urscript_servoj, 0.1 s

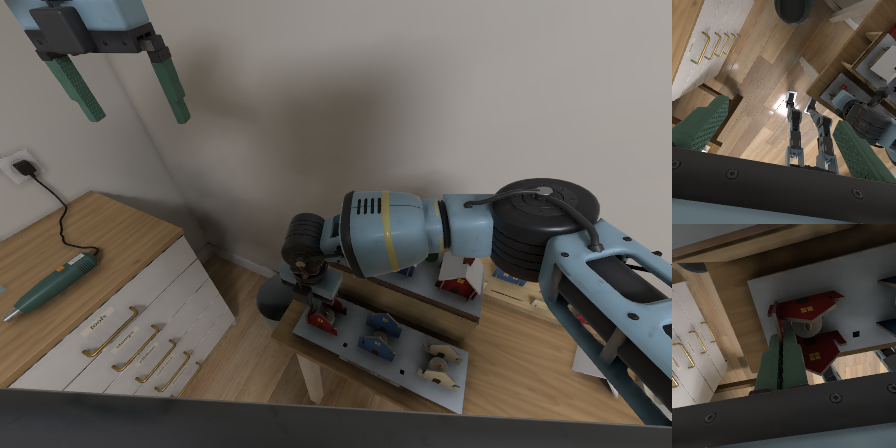R joints 97 0 -107 84 -96 73 -72, 405 64 875, 0 -1 -100, -38 -93 1, 2. L joints -17 145 41 88 135 -87 31, 471 287 1261, 0 0 -100, 0 -100 0, 110. Torso joints 490. Base. Camera 129 4 1415, 69 3 -72, 5 -100 0
servoj([1.6859, -0.0004, -1.8730, 1.4665, -1.6762, 1.2655, -1.2488]) # right
rq_move(250) # right
servoj([-0.3016, 2.5345, 0.7071, 1.5305, 2.3516, -1.5152, 0.5369]) # left
rq_move(0) # left
set_torso([0.490])
set_base([0.000, 0.000, 0.0000])

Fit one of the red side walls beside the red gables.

servoj([1.6778, -0.0030, -1.8786, 1.4595, -1.6830, 1.2587, -1.2496]) # right
rq_move(254) # right
